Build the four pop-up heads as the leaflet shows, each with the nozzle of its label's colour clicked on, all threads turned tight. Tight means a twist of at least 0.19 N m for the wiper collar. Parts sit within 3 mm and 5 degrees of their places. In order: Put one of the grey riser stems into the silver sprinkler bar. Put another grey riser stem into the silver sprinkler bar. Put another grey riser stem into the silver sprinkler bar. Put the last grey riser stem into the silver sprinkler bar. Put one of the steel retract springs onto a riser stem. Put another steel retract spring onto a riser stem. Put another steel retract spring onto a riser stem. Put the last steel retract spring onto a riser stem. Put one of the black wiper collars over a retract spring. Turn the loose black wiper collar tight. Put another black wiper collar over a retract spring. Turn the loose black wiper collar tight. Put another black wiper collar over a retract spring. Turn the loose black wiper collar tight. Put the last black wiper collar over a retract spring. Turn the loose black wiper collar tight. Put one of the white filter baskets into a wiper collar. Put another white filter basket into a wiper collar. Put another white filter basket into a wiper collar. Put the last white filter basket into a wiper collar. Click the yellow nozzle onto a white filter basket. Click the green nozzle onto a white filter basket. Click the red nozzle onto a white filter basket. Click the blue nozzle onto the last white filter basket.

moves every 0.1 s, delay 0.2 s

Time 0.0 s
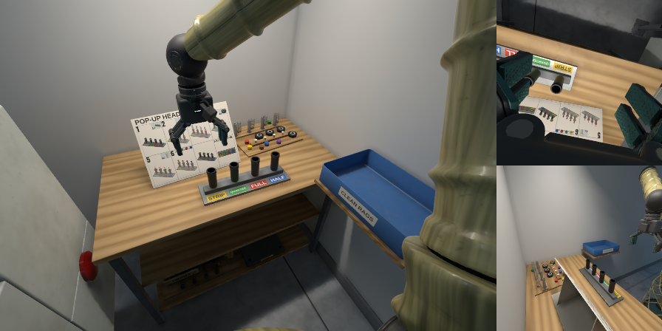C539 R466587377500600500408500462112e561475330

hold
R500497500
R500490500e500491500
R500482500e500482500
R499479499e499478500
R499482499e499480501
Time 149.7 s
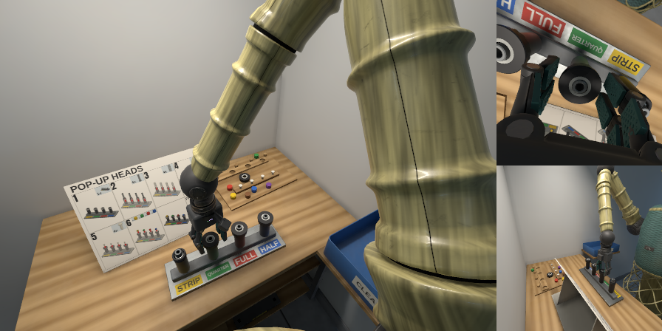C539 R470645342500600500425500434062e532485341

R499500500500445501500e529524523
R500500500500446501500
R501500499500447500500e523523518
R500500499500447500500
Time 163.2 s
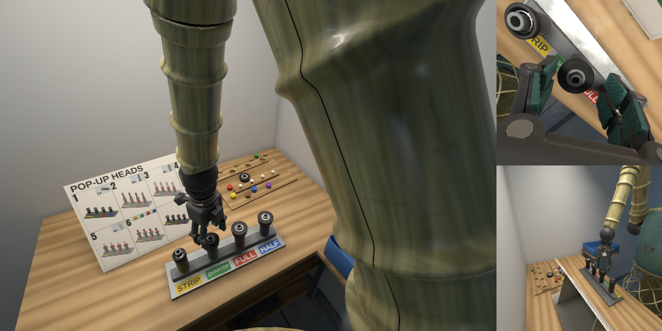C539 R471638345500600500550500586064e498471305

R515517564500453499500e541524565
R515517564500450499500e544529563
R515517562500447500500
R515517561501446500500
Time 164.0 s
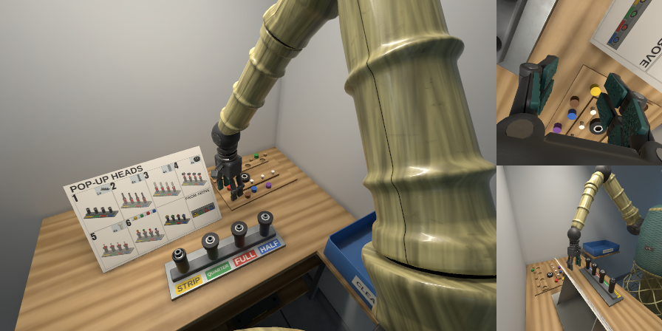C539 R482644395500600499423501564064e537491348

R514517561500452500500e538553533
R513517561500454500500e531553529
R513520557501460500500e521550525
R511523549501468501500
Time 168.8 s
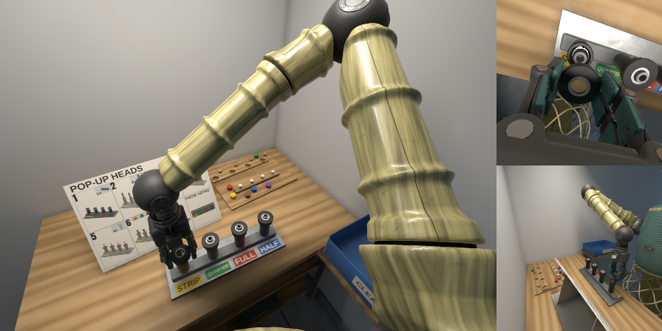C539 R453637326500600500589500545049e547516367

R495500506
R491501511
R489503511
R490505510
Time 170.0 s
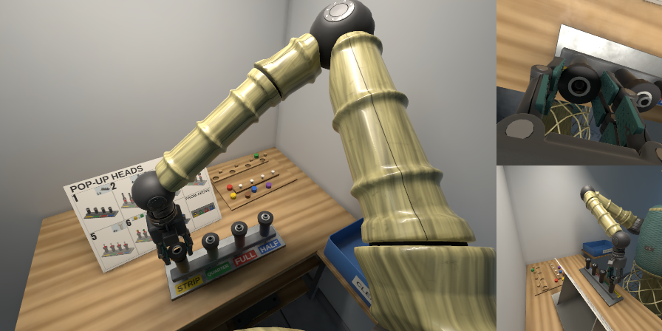C539 R449642331500600500589500545049e542520369

hold
R500502500
hold
hold
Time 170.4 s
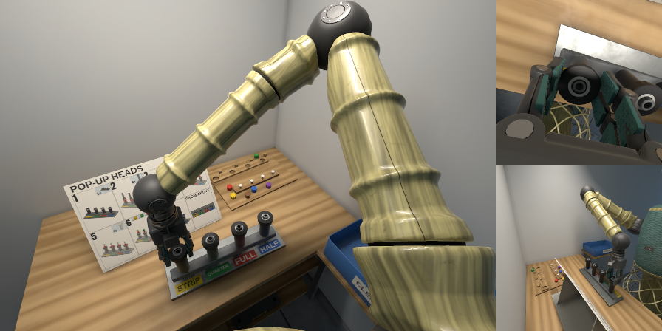C539 R449644331500600501589500545049e541520370

R500502500499521500500e500500500
R500502500499542500500
R500502500500551500500e491487492
R499501500500552499500
R499501500500553499500e489484490
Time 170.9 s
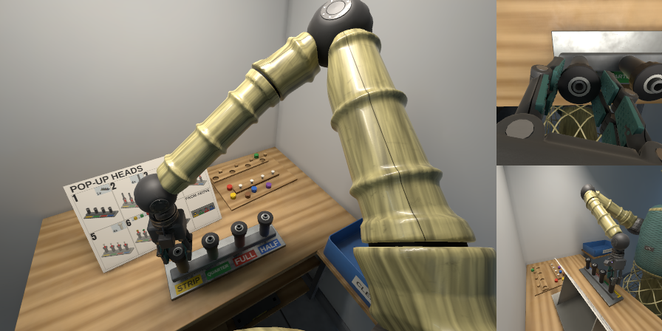C539 R449644331499600500600501507049e541519368

R499501500500554499500
R499501500500554499500e487482487
R499501500500554499500
R499501500500554499500e484480484
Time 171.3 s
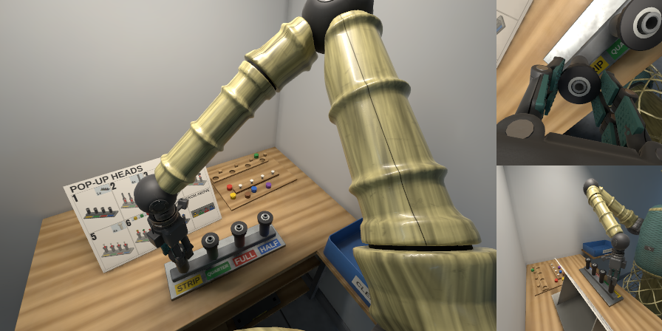C539 R449644331499600500575501434049e536511364

R499501500500554499500
R499501500499554499500e482479481
R499500500499555500500e480478479
R499500500499556500500e478477476
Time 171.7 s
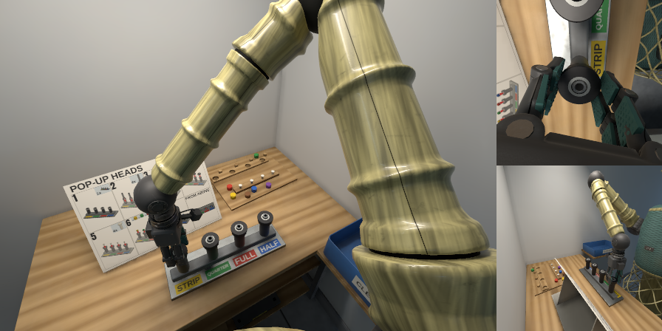C539 R449644331500600501504501400049e530502357

R499500500499557500500e476477473
R499500500499557500500
R499500500499557500500e474479468
R499500500500556500500
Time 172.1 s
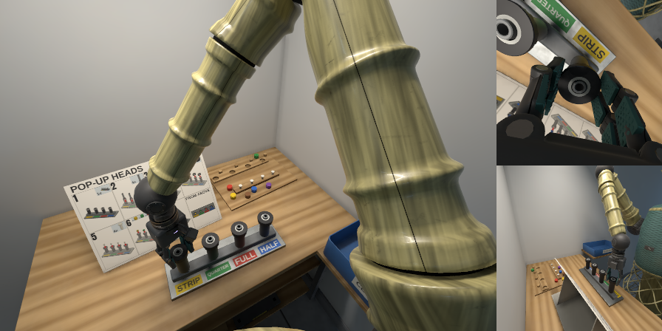C539 R449645331500600500428500431049e520492346

R499500500500556500500e473483466
R499499501500556500500
R499499501500557500500
R499499501501557500500e472489466
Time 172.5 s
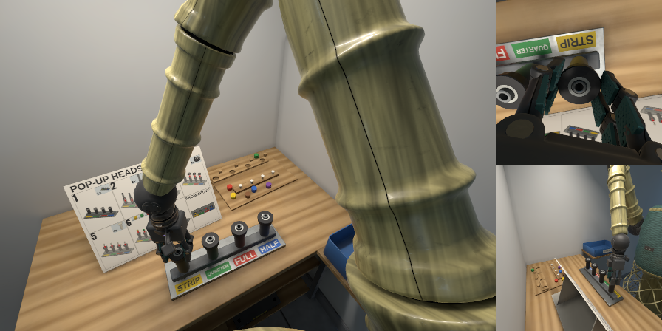C539 R449645331500600500400500508049e508483331

R499499501501556500500
R499499501500556500500
R499499501501556500500
R499499501501553499500e479496473
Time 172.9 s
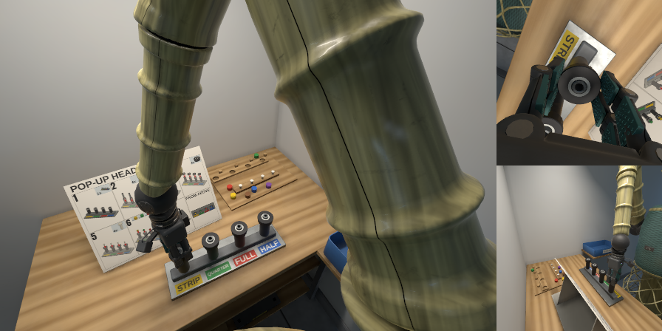C539 R449645331500600499440500580049e497479318

R499499501500543499500e489498486
R499499502500530500513
R499499502500515500500
hold
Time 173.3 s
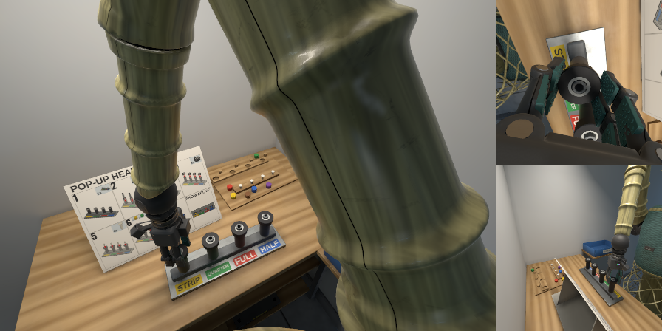C539 R449645331500600500507500600049e490477308

R500500499500500500500
R500500499500491500500e505500506
R500500499500469500500
R500500500500451500500
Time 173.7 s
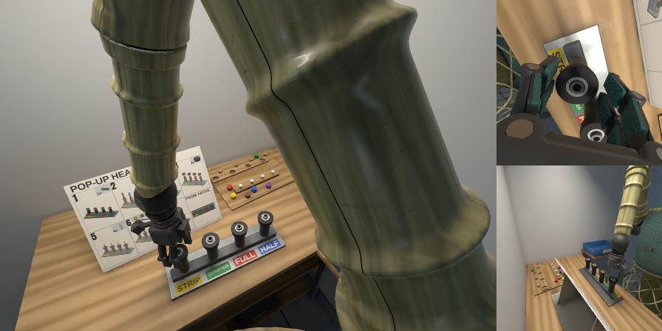C539 R449645331500600500513500599062e488477306

R501500500500445500500e522504528
R500500499500444500500
R500500499500444500500e525508532
R500500499500444500500
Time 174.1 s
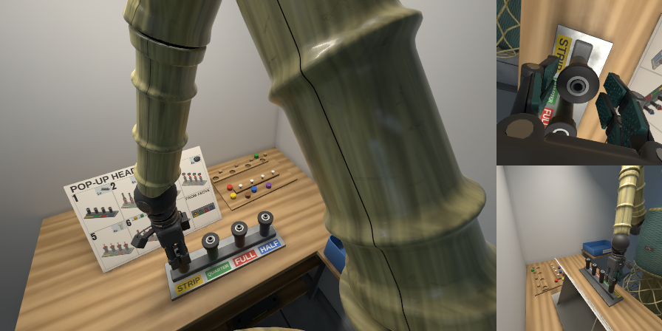C539 R449645331500600500445500584062e495478315

R500500500500444500500e528513534
R500501500500444500500
R500500500500444500500e530519537
R500500500500444500500
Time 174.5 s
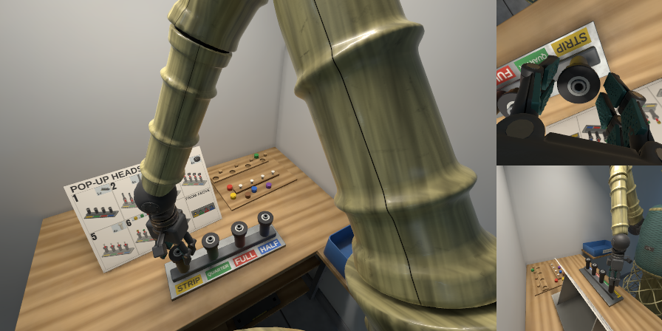C539 R449645331500600500401500514062e506482329

R500501500500445500500e529524535
R500501499500444500500
R500500499500444500500e525525530
R500500499500445500500
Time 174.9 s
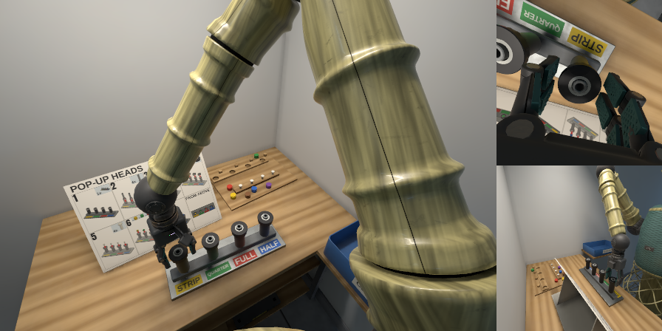C539 R449645331500600500417500444062e519491344

R500500499500445500500e520525524
R499500499500446500500
R500501500500447500500e517523519
R500501500500447500500
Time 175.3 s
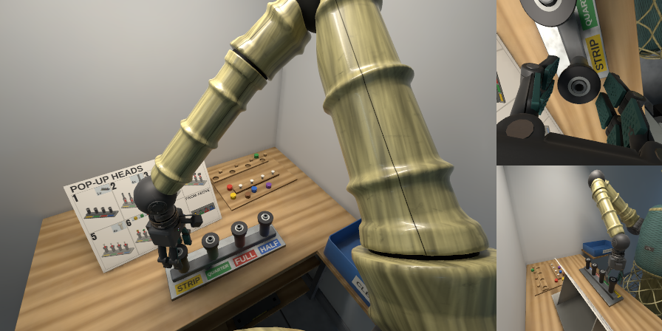C539 R449645331500600500497500400062e529502356

R500500500500446500500e514521516
R499499500500446500500
R500500499499447500500e511519513
R500500499500449500500
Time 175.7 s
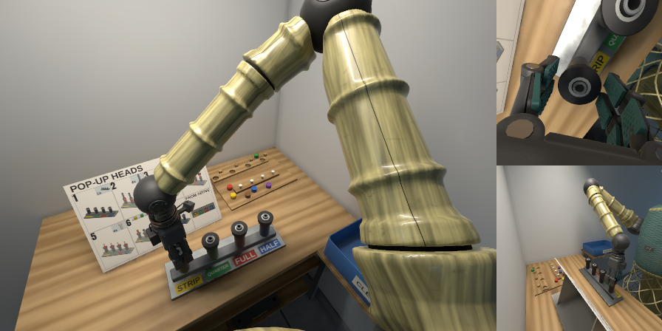C539 R449645331500600500570500429062e536511364

R500501499500449501500e510517510
R499500499500449501500
R500500500500454500500e508515508
R500500500500462500478
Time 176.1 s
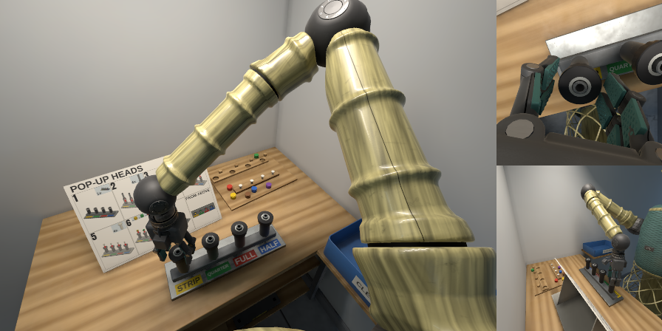C539 R449645331500600500600500499062e540518368

R500500500500475500500
R500500500500489500500
hold
hold
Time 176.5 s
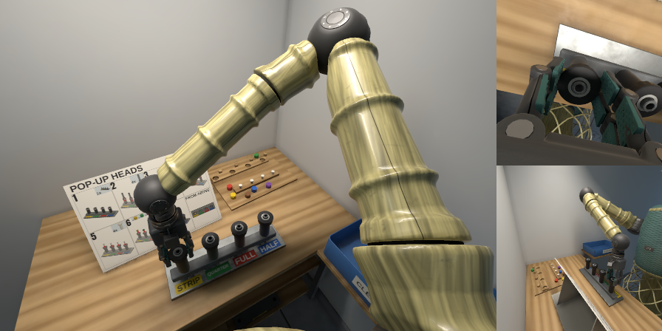C539 R449645331500600500589500545049e542523371

R499500499500514500500e499498500
R499500499500535500500
R499500500500548500500e493487493
R499500500500551500500
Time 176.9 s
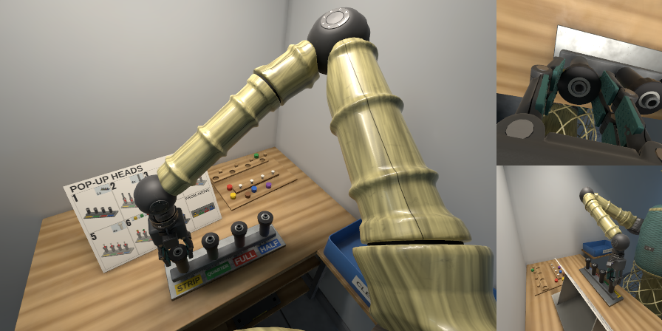C539 R449645331500600500595500532048e542523371

R499500500500551500500e492486492
R499500500500552500500
R499500500500554500500e490483489
R499500500500554499500
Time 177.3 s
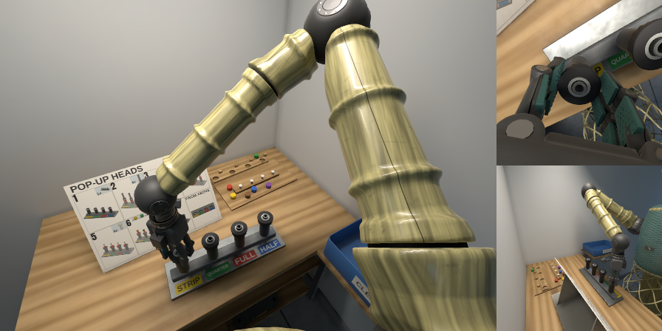C539 R449645332500600500594500467048e539517367

R499500500500554500500e488482487
R499500500500554500500
R499500500500554500500e485480483
R499499500500554499500
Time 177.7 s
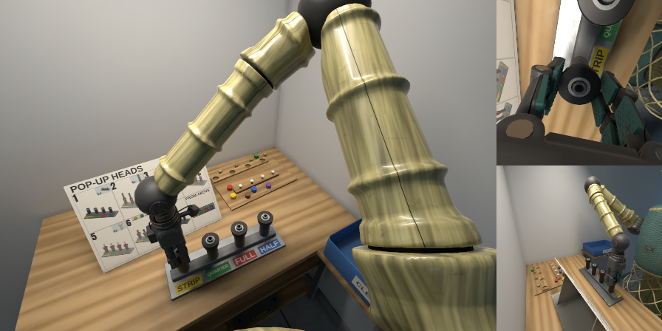C539 R449645331500600500541501409048e534509362

R499499500499555500500e482478479
R499499500500556500500e479477477
R499499500500558500500
R499499500499559500500
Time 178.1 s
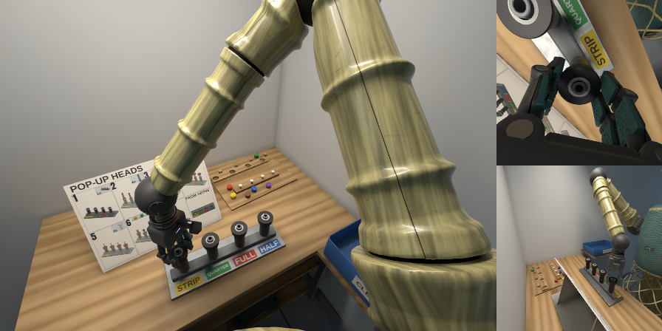C539 R449646331500600500452500412048e527499354

R499499500500559500500e473476467
R499499501500559500500
R499499501500559500500
R499499501500559500500e468481460
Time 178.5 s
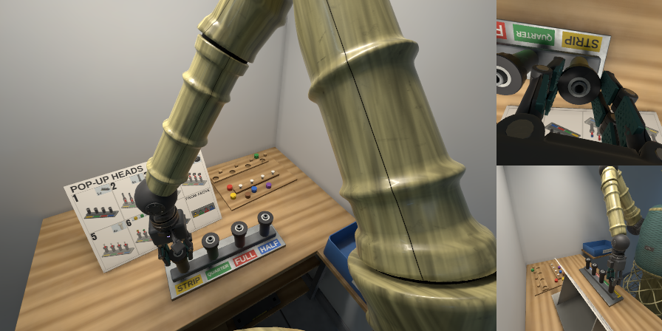C539 R449646331500600500402500481048e516489341

R499498501501559500500e471484462
R499498501501559499500
R499498501500559499500
R499498501500559499500e474492467
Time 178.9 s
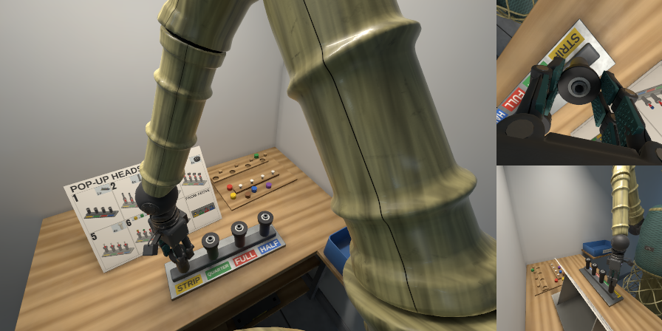C539 R449646331500600499423500564048e503481326

R499498501500560499500e477494469
R499498502500550499500
R499498502500527499500
hold
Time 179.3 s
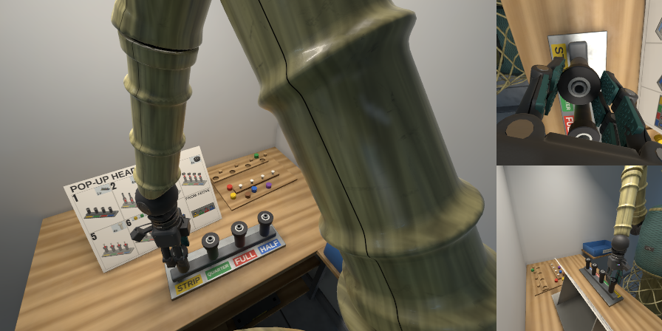C539 R449646331499600500491500600048e492478312

R499498502500501500500
hold
R500500500
hold
hold
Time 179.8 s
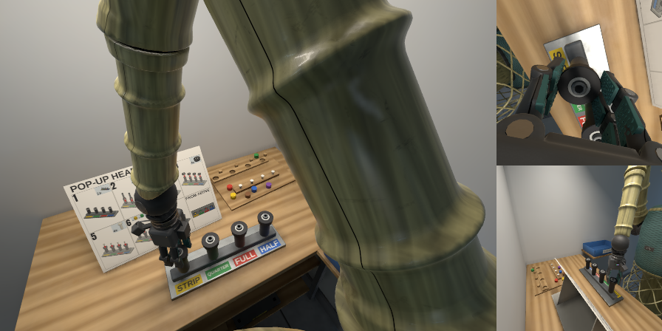C539 R449646331500600500515500599048e489478308

hold
R500500500500500500500
hold
hold
hold
R500500500500500500514
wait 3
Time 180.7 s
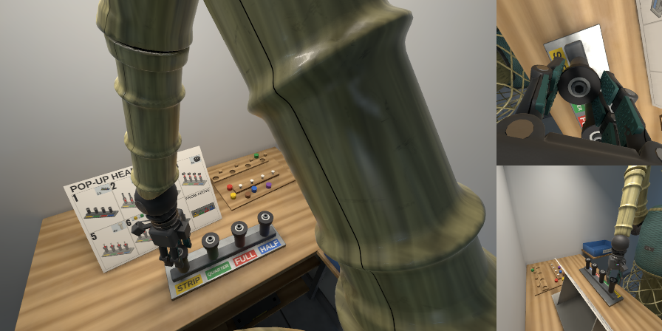C539 R449646331500600500515500599048e489478308

R500500500500497500500
R500499500500478500500
R499498501500457500500
R499498501500446500500e522503526
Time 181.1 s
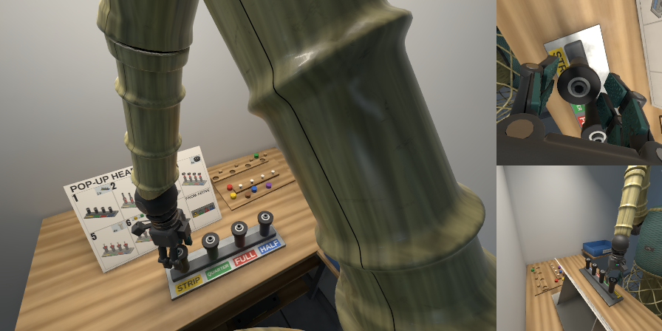C539 R449646331500600500514500599063e489478308

R500500500500444500500
R500500500500444500500e525507531
R500500499500444500500
R500500500500444500500e528512534
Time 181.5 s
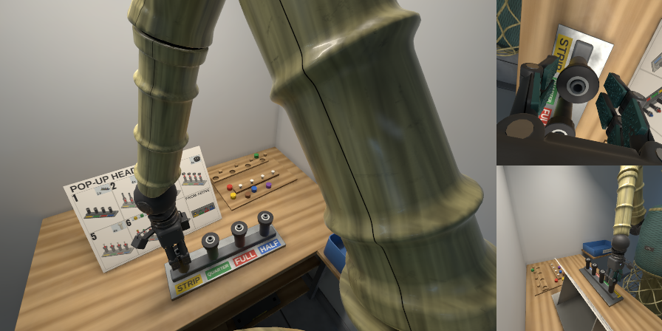C539 R449646331500600500452500588063e497479318

R500501499500444500500
R500500500500444500500e530518537
R500500499500445500500
R500500500500445500500e529523535
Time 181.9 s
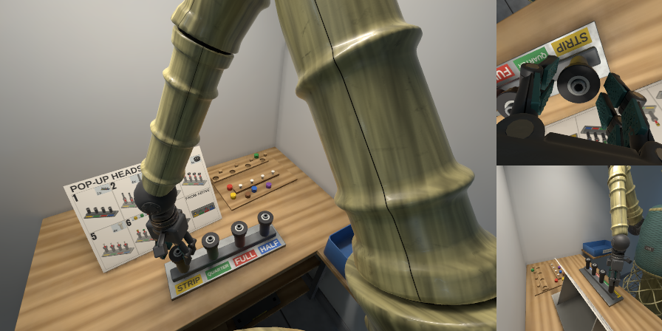C539 R449646331500600500401500512063e509484332

R500501499500444500500
R500501500500444500500e526526531
R500500499500444500500
R500500500500445500500e522525525
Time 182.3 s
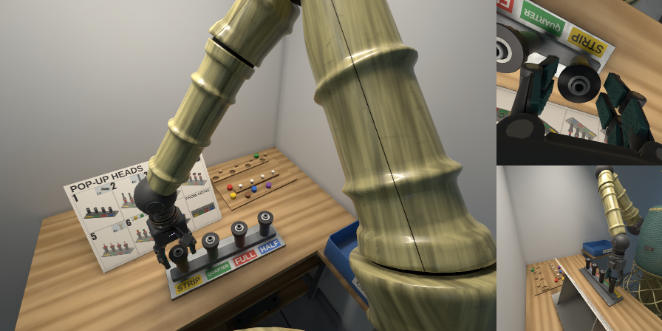C539 R449646331500600500425500434063e521494347

R500500499500446500500
R500500499500446500500e517523520
R499500499500446500500
R500501500499447500500e514521516
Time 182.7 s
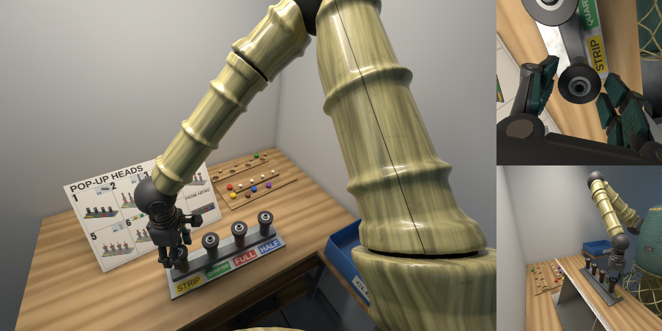C539 R449645331500600500489500401063e530504358

R500501500499447500500
R500500500500447501500e512519512
R500499500500448501500
R500500499500449500500e509517510
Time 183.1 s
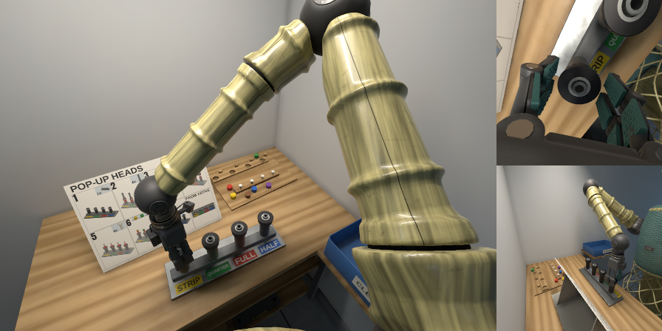C539 R449646331500600500571500430063e536513365

R499500499500449500500
R499501499500451500500e507515509
R500500500500458500500
R500500500500469500477
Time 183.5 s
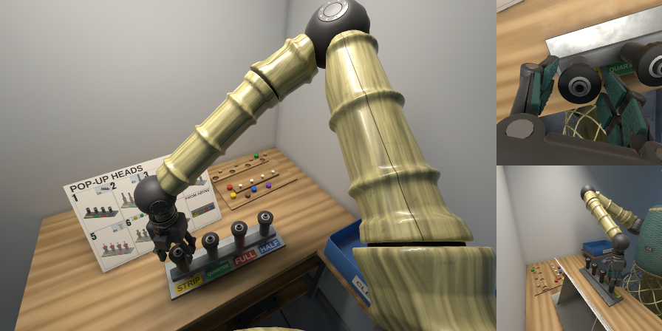C539 R449645331500600500600500500063e540520369

R500500500500484501500
hold
R499500499500500500500
R499500499500507500500e500501501
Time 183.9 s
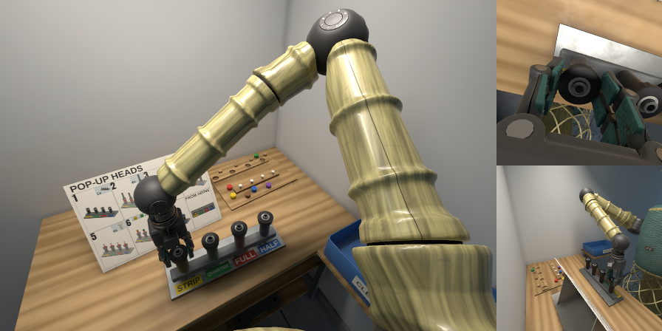C539 R449645331500600500589500545049e542523371

R499500499500526500500
R499500499500544500500e494489494
R499500499500551500500
R499500499500552500500e493486492
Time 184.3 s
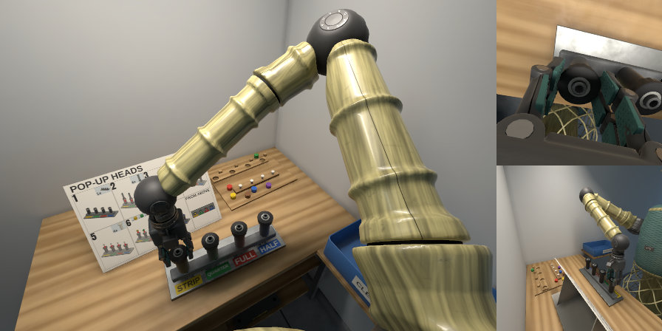C539 R449646331500600500595500530048e541522370

R499500499500552500500
R499500500500552500500e491485491
R499500500500553500500
R499500500500554500500e489482488
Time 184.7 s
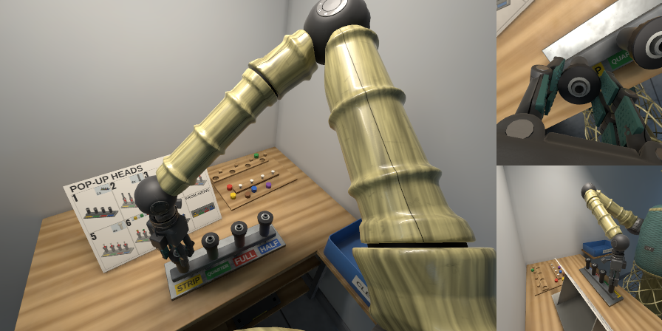C539 R449646331500600500590500456048e538516367

R499500500500554499500
R499500500500554499500e486480485
R499500500500554500500
R499499500500554500500e483479481
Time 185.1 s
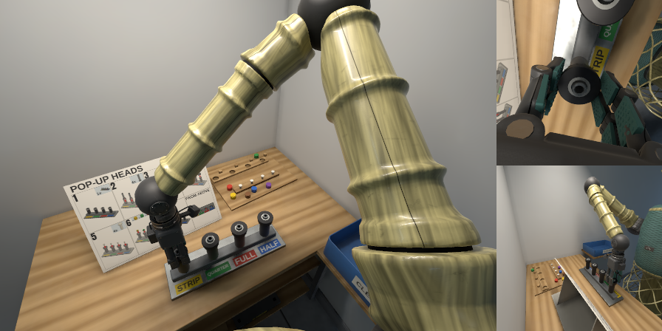C539 R449646331500600500531500405048e533508362

R499499500500555499500
R499499500499555500500e480478477
R499499500500554500500e479478475
R499499500500554500500
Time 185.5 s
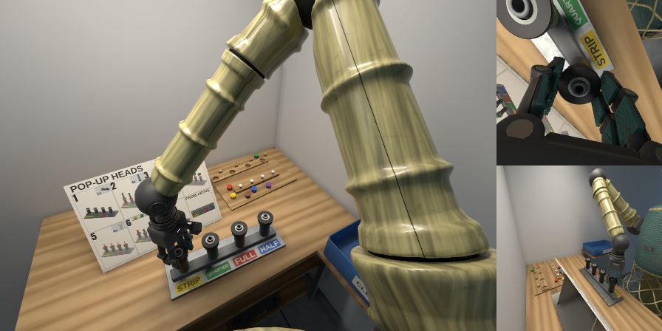C539 R449646331500600500452500412048e525499353

R499499500500554500500e475477469
R499499500500554500500
R499499501500554500500e473480466
R499499501500554500500
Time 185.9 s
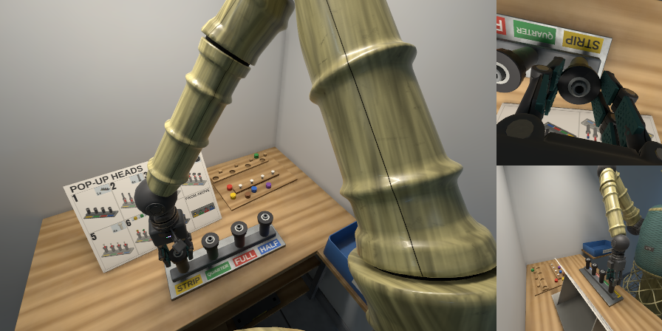C539 R449646331500600500403500474048e515490341

R499498501501554500500e473485465
R499498501501553499500
R499498501500542499500
R499498501500528499500
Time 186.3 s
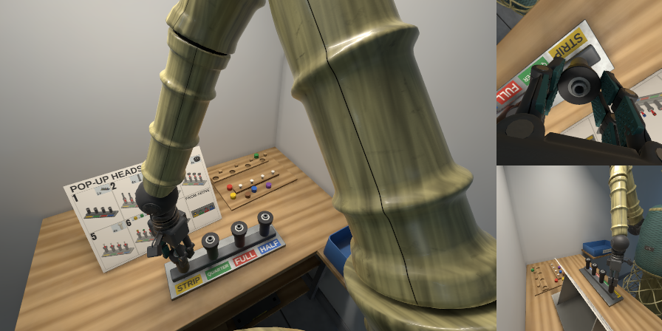C539 R449646331500600500415500552048e504482327

R499498501500521500500
R499498501500520500500
R499498501500519500500e494497491
R499498501500519500500
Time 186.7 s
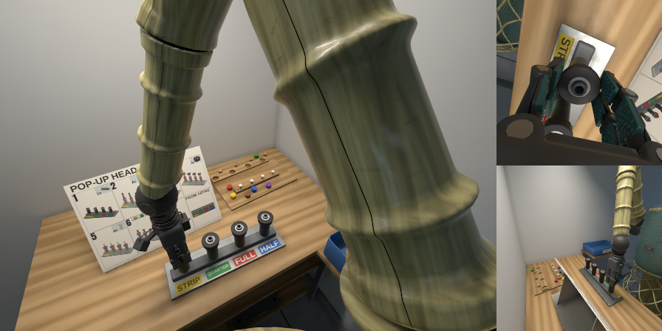C539 R449647331500600500450500587048e497480319

R499498501500520500500
R499498501500520499500
R499498501500520499500e495498492
R499498501500519500500
